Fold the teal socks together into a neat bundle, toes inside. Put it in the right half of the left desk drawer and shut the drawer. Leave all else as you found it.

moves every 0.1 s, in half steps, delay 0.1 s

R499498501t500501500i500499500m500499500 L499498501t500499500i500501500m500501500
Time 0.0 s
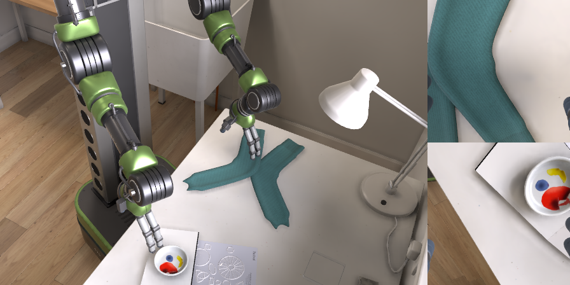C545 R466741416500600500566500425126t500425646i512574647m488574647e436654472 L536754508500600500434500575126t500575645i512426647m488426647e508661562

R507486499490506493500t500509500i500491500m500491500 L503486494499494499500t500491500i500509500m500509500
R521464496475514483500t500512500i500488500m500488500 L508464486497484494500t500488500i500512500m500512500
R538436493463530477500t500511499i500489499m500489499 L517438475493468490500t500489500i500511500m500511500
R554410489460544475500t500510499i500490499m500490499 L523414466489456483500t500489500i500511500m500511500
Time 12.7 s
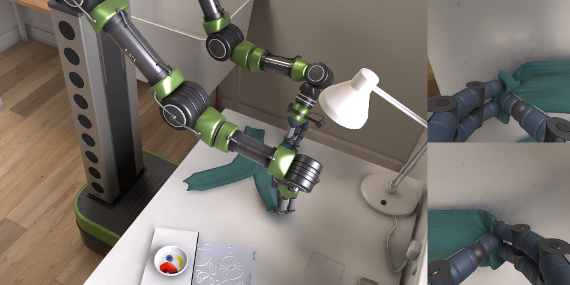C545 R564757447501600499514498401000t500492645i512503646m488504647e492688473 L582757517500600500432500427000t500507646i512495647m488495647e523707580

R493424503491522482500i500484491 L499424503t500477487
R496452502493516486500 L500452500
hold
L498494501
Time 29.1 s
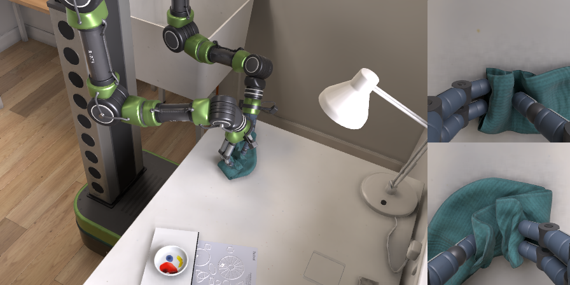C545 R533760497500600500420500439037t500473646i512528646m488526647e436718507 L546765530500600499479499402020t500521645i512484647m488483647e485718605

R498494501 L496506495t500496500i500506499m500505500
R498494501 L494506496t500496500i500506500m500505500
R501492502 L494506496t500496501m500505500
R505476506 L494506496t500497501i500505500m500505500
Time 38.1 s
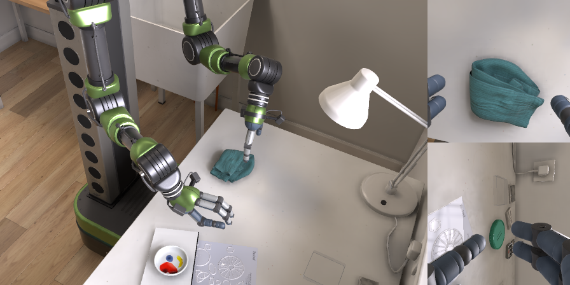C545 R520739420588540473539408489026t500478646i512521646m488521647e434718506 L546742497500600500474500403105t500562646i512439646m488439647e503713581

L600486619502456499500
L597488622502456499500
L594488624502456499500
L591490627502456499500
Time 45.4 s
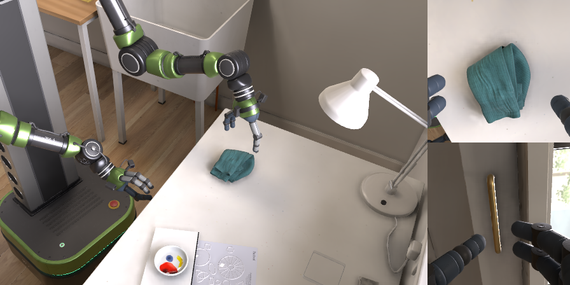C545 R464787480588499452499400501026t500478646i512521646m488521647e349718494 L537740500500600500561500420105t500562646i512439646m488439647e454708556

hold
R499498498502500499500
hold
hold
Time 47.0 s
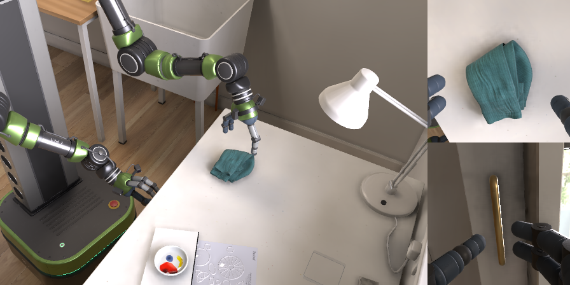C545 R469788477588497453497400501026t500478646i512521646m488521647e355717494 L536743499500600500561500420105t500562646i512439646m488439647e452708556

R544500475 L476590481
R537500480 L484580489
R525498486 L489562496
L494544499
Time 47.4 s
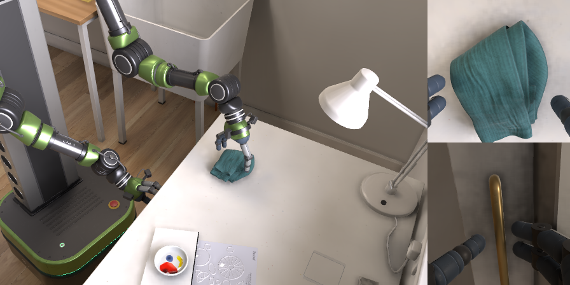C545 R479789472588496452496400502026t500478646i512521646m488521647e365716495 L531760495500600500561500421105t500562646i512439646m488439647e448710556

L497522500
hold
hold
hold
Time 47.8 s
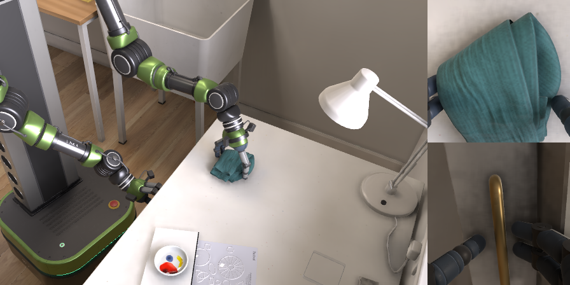C545 R481789471588496452496400502026t500478646i512521646m488521647e367715495 L531766495500600500561500421105t500562646i512439646m488439647e448710557

Rt500505500i500496501m500494500 Lt500492500i500509500m500509500
Lt500488500i500513500m500512500
Rt500505500i500495500m500494500 Lt500489500i500512500m500512500
Rt500505500i500494500m500494500 Lt500489500i500512500m500512500
Rt500505500i500494500m500494500 Lt500488500i500513500m500512500
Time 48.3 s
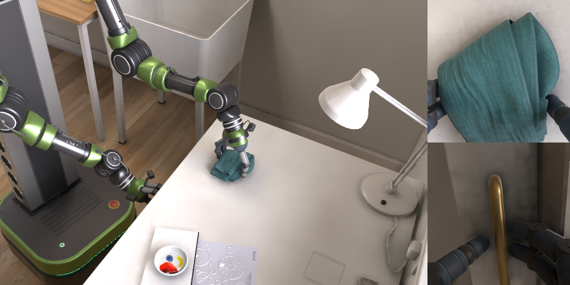C545 R481789471588496452496400502017t500483646i512517647m488516647e367715495 L531766495500600500561500421085t500552646i512450646m488450646e448710557

Rt500505500i500494500m500494500 Lt500488500i500512500m500512500
Rt500505500i500494500m500494500 Lt500488500i500512500m500512500
Rt500505500i500494500m500494500 Lt500496500i500503500m500503500
Rt500505500i500494500 Lt500487498i500510499m500510499
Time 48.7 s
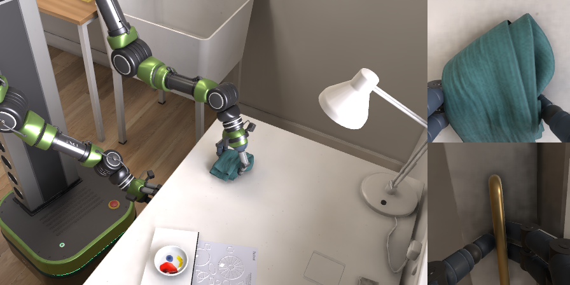C545 R481789471588496452496400502004t500489646i512510647m488509647e367715495 L531766495500600500561500421057t500538646i512464646m488464647e448710557

Rt500503499i500497499m500497499 Lt500479495i500517497m500516497
Rt500509496i500492496m500491496 Lt500476493i500520496m500519496
Rt500515491i500487493m500486493 Lt500484495i500515497m500514497
Rt500519489i500484492m500483491 Lt500495500i500507500m500507500
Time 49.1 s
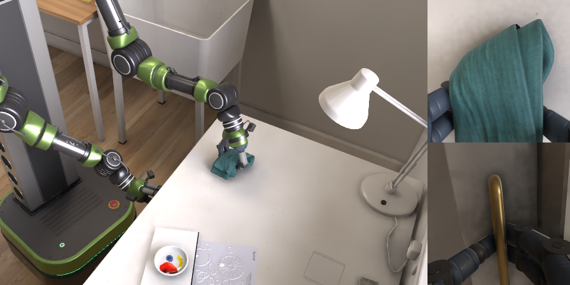C545 R481789471588496452496400502000t500494645i512505646m488505647e367715495 L531766495500600500561500421023t500519642i512479644m488478644e448710557

Lt500501502i500502501m500502501
Lt500503503i500500501m500500501
Lt500503502i500500501m500500501
Lt500503502i500499501m500499501
Lm500499501
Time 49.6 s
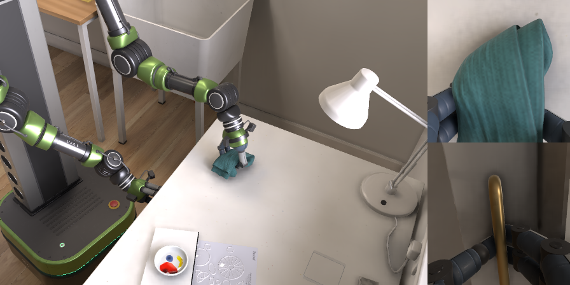C545 R481789471588496452496400502000t500497643i512502645m488502645e368715494 L531766495500600500561500421019t500518644i512483645m488482645e448710557

hold
Lt500501501i500499501m500499501
R488500507
R471500514
R457500522
R444500529
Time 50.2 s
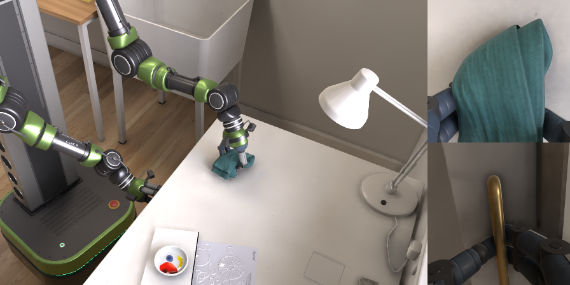C545 R480789472588496452496400502000t500497643i512502645m488502646e367716495 L531766495500600500561500421021t500520645i512482646m488481646e448710557

R435500533
R426500538m500485492
R416500545
R409500548
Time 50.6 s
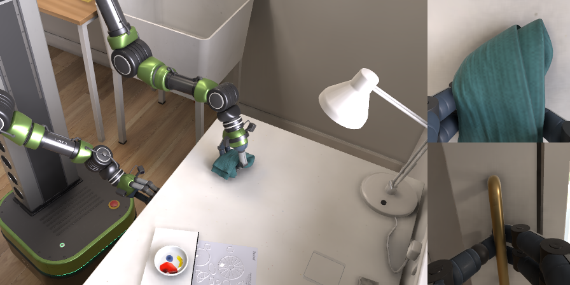C545 R471789477588496452496400502000t500497643i512502645m488502646e357717495 L531766495500600500561500421022t500520645i512482646m488481646e448710557

R407500549
R406500551
R407502549
R407502549
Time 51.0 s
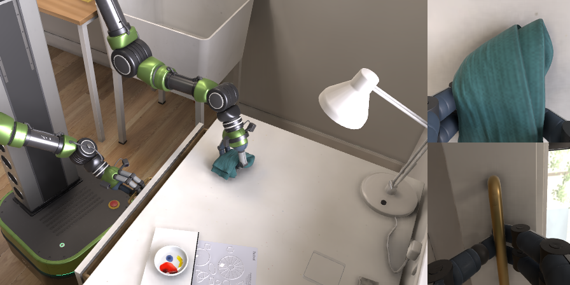C545 R456789485588496452497400502000t500497643i512502645m488502646e345718493 L531766495500600500561500421022t500520645i512482646m488481646e448710557

R407502549t500516491
R406500551
R407500549
R407502549
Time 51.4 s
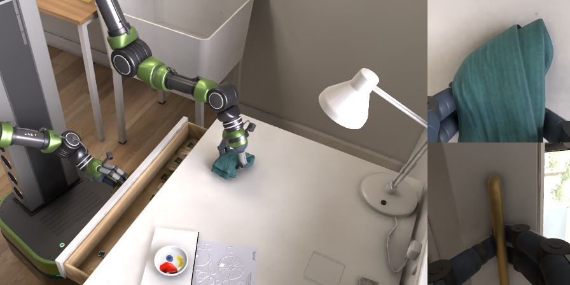C545 R442789493588496452497400502000t500497643i512502645m488502646e336717488 L531766495500600500561500421022t500520645i512482646m488481646e448710557

R409502548
R410502547
R428500537i500486492m500483491
R454500525
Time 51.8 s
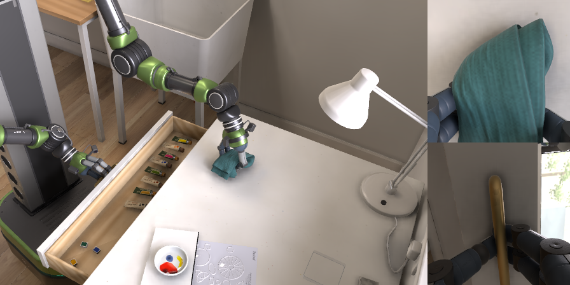C545 R429789499588496452497400502000t500497643i512503645m488502646e333717481 L531766495500600500561500421022t500520645i512482646m488481646e448710557

hold
hold
hold
L498494501
L498472501
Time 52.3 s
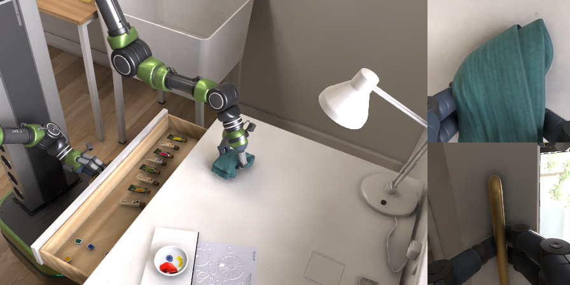C545 R425789502588496452496400502000t500497643i512502645m488502646e334716479 L531766495500600500561500421022t500520645i512482646m488481646e448710557

L496444501
L490422497500502500500
L480418493500508500500
Rt500515492m500483490 L450434480500518500500
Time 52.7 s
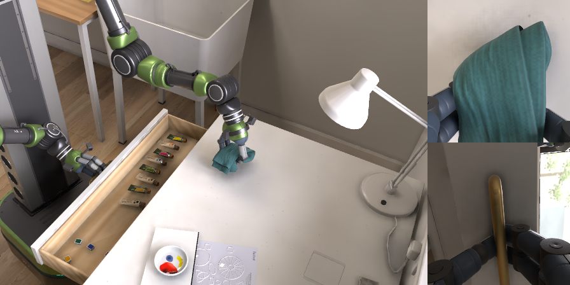C545 R425789502588496452496400502000t500497643i512502645m488502646e334716479 L530757495500600500561500420022t500520645i512482646m488481646e448710557

L420454467500528500500
L395478456500536500500
L386494451500540500500
L382504449500542500500
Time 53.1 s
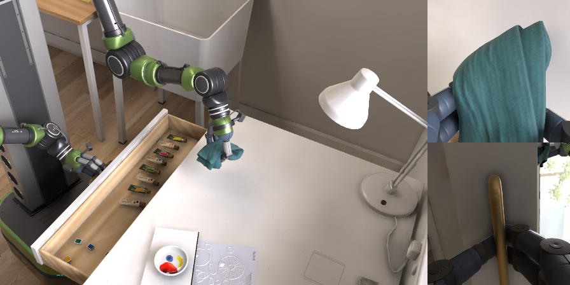C545 R425789502588496452496400502000t500497643i512502645m488502646e334716479 L517749489500600500546500411022t500520645i512482646m488481646e443712557

L382506449500542500500
L380506450501542502500
L380506450498542501500
L380506450498542501500
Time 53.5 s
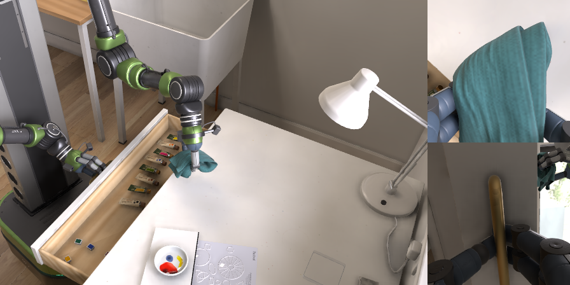C545 R425789502588496452496400502000t500497643i512502645m488502646e334716479 L496751479501600501522500402022t500520645i512482646m488481646e435714558

L382506449498542501500
L382506449501542502500
L382506449501542502500
L380506450498542501500
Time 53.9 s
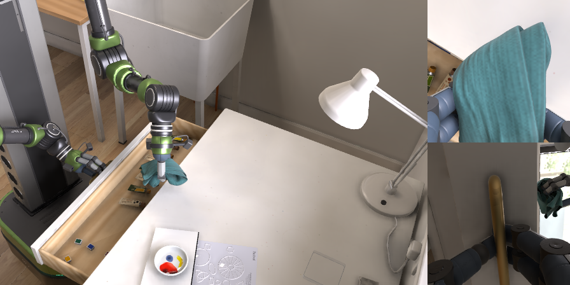C545 R425789502588496452496400502000t500497643i512502645m488502646e334716479 L475752470501600501496501400022t500520645i512482646m488481646e430715558

L381506451498542501500
L381506451498542501500
L383504450498542501500
L390504453498540501500
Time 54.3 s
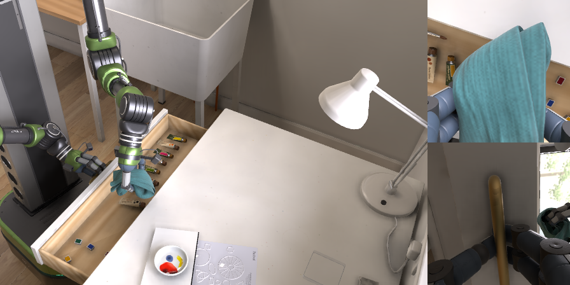C545 R425789502588496452496400502000t500497643i512502645m488502646e334716479 L454753461501600500471500404022t500520645i512482646m488481646e426715556

L400504457498534501500
Rt500514493i500486492m500482490 L432504473501522502500
L466500488
L492498499500504500500
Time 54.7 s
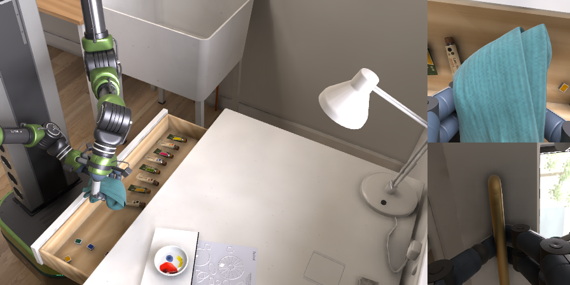C545 R425789502588496452496400502000t500497644i512502645m488502646e334716479 L439754454500600500454501411022t500520645i512482646m488481646e424714552

R492502503 L498498501498502501500
L500498503
hold
hold
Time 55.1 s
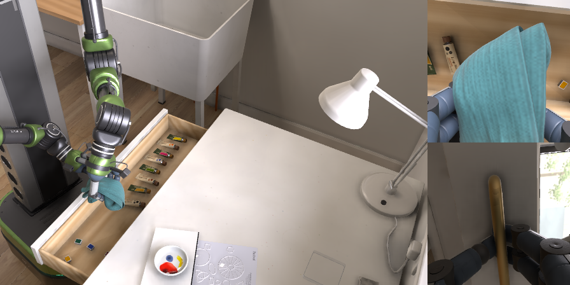C545 R425789502588496452496400502000t500497644i512502645m488502646e334716479 L439754454500600500453500412022t500520645i512482646m488481646e424714551

hold
L497532502
L495568504
L493600508
L493610508
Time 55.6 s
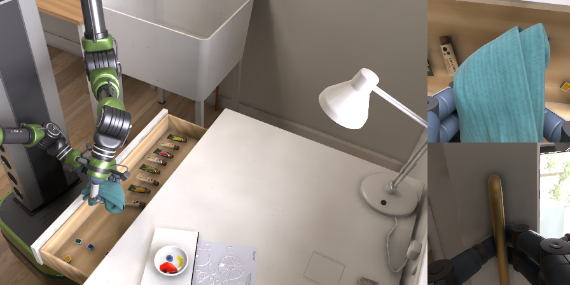C545 R425789502588496452496400502000t500497644i512502645m488502646e334716479 L438759454500600500453500412022t500520645i512482646m488481646e424714552

L493610508
L493604508
L495586506
L496570505
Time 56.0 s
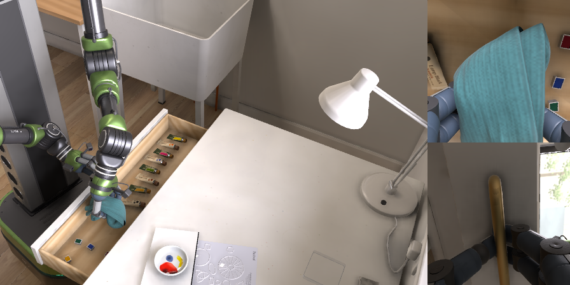C545 R425789502588496452496400502000t500497644i512502645m488502646e334716479 L437779455500600500453500412022t500520645i512482646m488481646e423715553

Ri500485492m500481489 L497556502
L498550501
L498532501
L498516501
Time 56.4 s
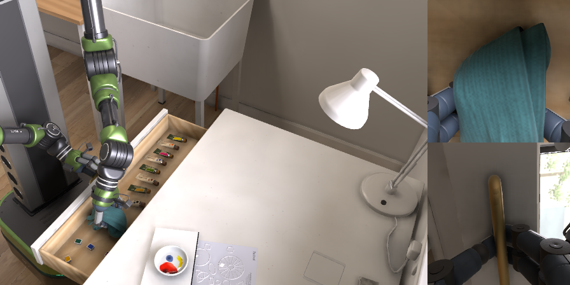C545 R425789502588496452496400502000t500497644i512502645m488502646e334716479 L437790455500600500453500412022t500520645i512482646m488481646e423714552

hold
hold
hold
Lt500514500i500490500m500490500
Lt500519502i500486502m500486502
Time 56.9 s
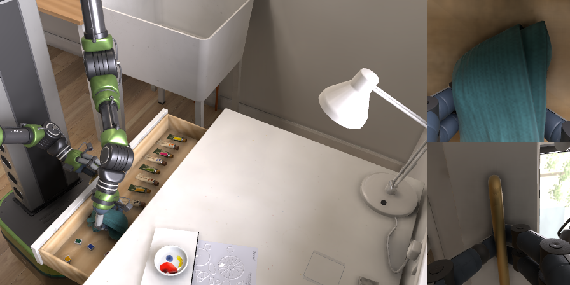C545 R425789502588496452496400502000t500497644i512502645m488502646e334716479 L437793455500600500453500412022t500520645i512482646m488481646e424714551

Lt500519501i500486502m500486502
Lt500518500i500486501m500486501
Lt500513499i500487500m500488500
Li500488500m500489499
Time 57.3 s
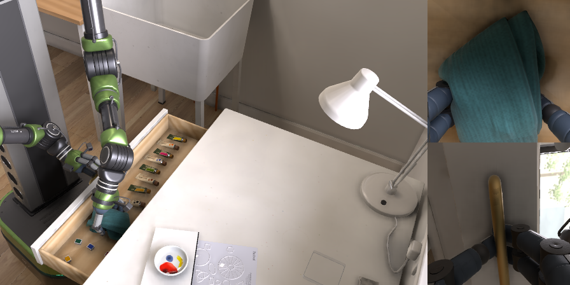C545 R425789502588496452496400502000t500497644i512502645m488502646e334716479 L437792455500600500453500412059t500542647i512467648m488465648e424714551

Li500488499m500489498
Li500491499
Lm500496499
Rt500513493m500481488
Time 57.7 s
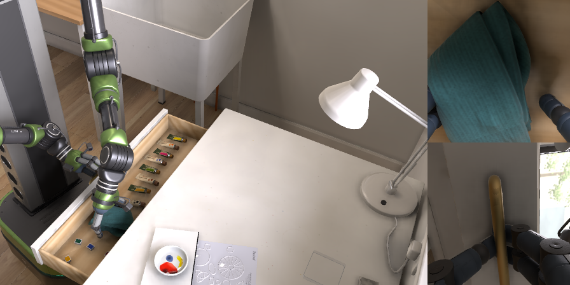C545 R425789502588496452496400502000t500497644i512502645m488502646e334716479 L437793455500600500453500412080t500550646i512454647m488452647e424714551

hold
hold
Rt500513494i500486493
L500490503
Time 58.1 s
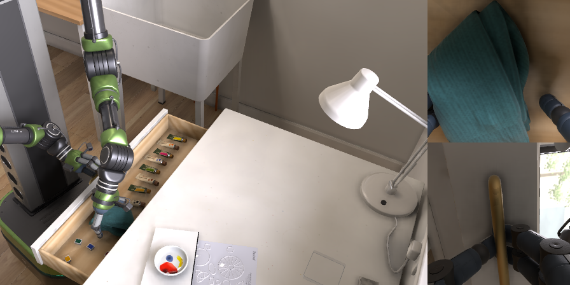C545 R425789502588496452496400502000t500497644i512502645m488502645e334716479 L437793455500600500453500412081t500550646i512452647m488451647e424714551

Rt500517490m500481489 L500470503
Rt500518489 L498450501
L500436500
Rt500517490m500480488 L498426501
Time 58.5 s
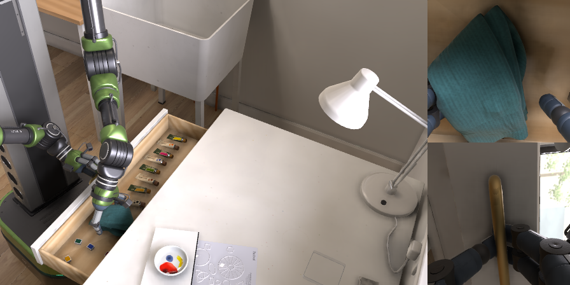C545 R425789502588496452496400502000t500497644i512502645m488502646e334716479 L437787455500600500453500412082t500550646i512451647m488451647e423715553

L500408503
L499392506
L503378508
L505380514
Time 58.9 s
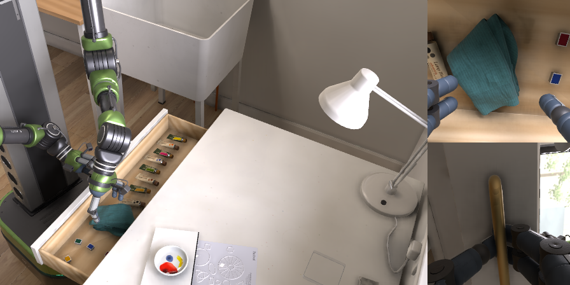C545 R425789502588496452496400502000t500497644i512502645m488502646e334716479 L437771456500600500453500412082t500550646i512451647m488451647e423715555

L509392518
L507418520
L505450514
hold
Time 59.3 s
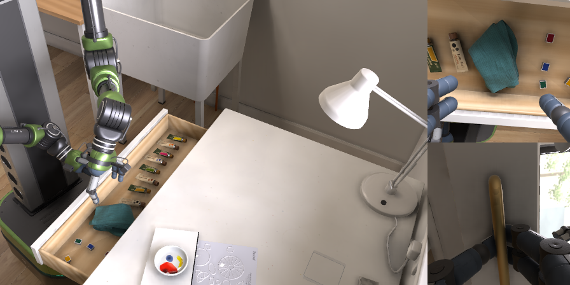C545 R425789502588496452496400502000t500497644i512502645m488502646e334716479 L439753458500600500453499412082t500550646i512451647m488451647e423715555

hold
hold
hold
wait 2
R523500488 L525492526
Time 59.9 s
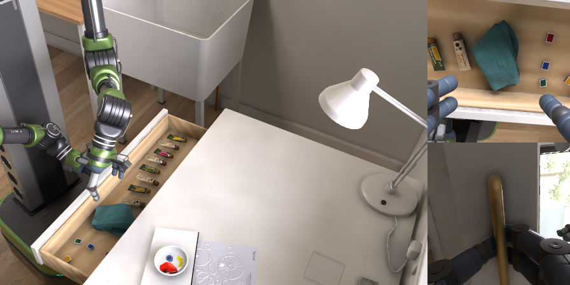C545 R425789502588496452496400502000t500497644i512502645m488502646e334716479 L439752459500600500453500412082t500550646i512451647m488451647e423715555

R554500469 L554486552
R585500454m500486493 L582482576
R604500445 L593482585
R613500441 L600480587
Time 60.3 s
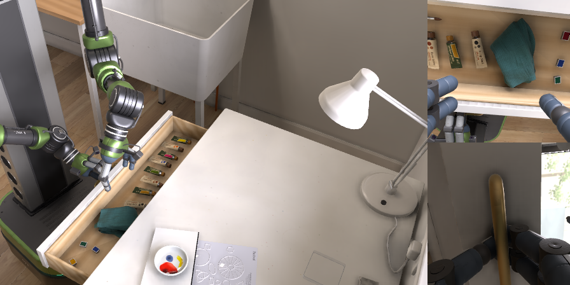C545 R433789497588496452496400502000t500498643i512501645m488500645e333717483 L448749468500600500453500412082t500550646i512451647m488451647e424716559

R615500439 L600480587
R615500439m500487493 L599480586
R615498439 L599480586
R616498438 L597480587
